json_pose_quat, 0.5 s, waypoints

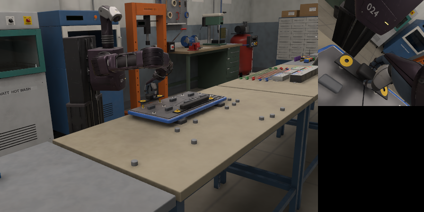R 275 11 93, 0 0 -100, -86 52 0, 26, tips 12 21 104, 20 59 105, 5 60 105, -9 36 47, -18 35 43. Base. Camera 611 -1561 468, -18 95 -26, 98 18 -3
{"arm": {"position": [0.275, 0.011, 0.093], "rotation": [0.000, -0.491, 0.871, -0.001], "gripper": 0.026, "thumb": [0.012, 0.021, 0.104], "index": [0.020, 0.059, 0.105], "middle": [0.005, 0.060, 0.105], "ring": [-0.009, 0.036, 0.047], "little": [-0.018, 0.035, 0.043]}, "base": [0.000, 0.000, 0.000]}

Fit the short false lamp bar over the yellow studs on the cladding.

{"arm": {"position": [0.275, 0.011, 0.066], "rotation": [0.001, -0.487, 0.874, 0.000], "gripper": 0.011, "thumb": [0.016, 0.046, 0.095], "index": [0.019, 0.046, 0.101], "middle": [0.004, 0.048, 0.101]}}
